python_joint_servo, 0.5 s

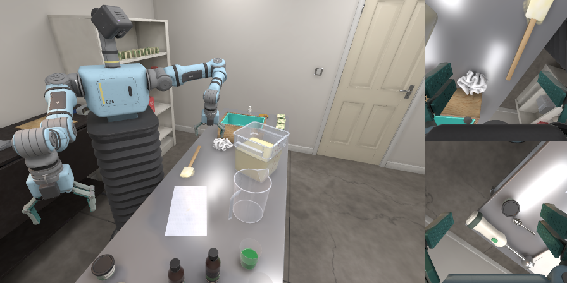R joints 69 0 46 0 -115 0, 554 -211 226, 0 0 -100, 0 100 0, 120. L joints -18 101 129 92 -82 15, 222 393 192, -22 8 -97, -41 -91 2, 120. Torso joints 489. Camera 1100 -38 699, -78 40 -49, 45 89 3
right.servo_j([1.211, 0.000, 0.798, 0.001, -2.009, 0.000])
right.gripper.move(0.120)
left.servo_j([-0.314, 1.766, 2.247, 1.603, -1.423, 0.266])
left.gripper.move(0.120)
torso.move(0.489)

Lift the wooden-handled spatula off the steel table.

right.servo_j([1.217, -0.001, 0.781, -0.001, -1.999, 0.001])
left.servo_j([-0.699, 1.398, 2.433, 1.073, -1.378, 0.219])
